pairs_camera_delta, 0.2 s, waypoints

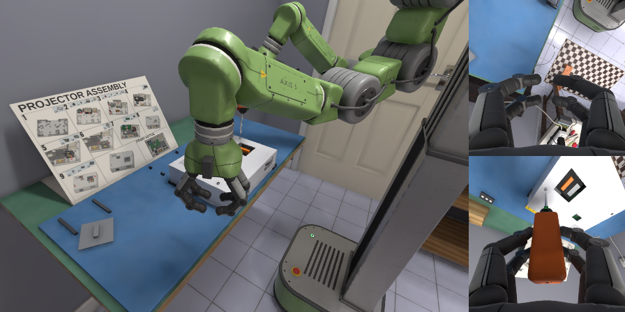R 33 -220 801, -52 76 40, 14 53 -84, 35, tips 18 -26 145, 18 25 145, -18 25 145, -18 -25 145. L -40 95 446, -6 84 54, 99 13 -9, 16, tips 18 16 130, 18 -16 131, -18 -16 131, -18 16 131. Base. Camera 506, 6 -84 -53

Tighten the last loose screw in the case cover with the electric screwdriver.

R: position x=+0 y=+0 z=+1 rotation rx=+0.0 ry=+0.5 rz=+0.2 grip=-15 thumb thumb_x=+0 thumb_y=+29 thumb_z=-13 index index_x=+0 index_y=-39 index_z=-19 middle middle_x=+0 middle_y=-39 middle_z=-20 ring ring_x=+0 ring_y=+39 ring_z=-20 | L: position x=+0 y=+0 z=+0 grip=-1 thumb thumb_x=+0 thumb_y=+0 thumb_z=+0 index index_x=+0 index_y=+0 index_z=+0 middle middle_x=+0 middle_y=+0 middle_z=+0 ring ring_x=+0 ring_y=+0 ring_z=+0 | base forward=+0 left=+0 turn_left=+0.0
